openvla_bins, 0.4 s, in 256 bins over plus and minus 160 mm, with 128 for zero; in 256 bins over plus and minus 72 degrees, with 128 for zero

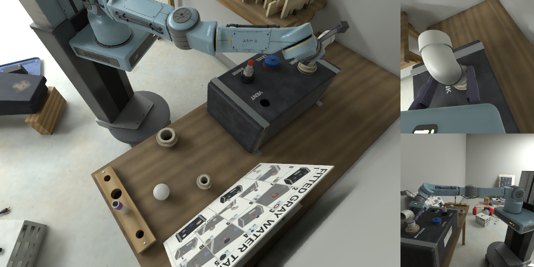R 401 -260 713, 72 -5 69, 47 77 -43, 54. Camera 729, -1 -51 -86

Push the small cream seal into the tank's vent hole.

124 125 119 128 128 128 190
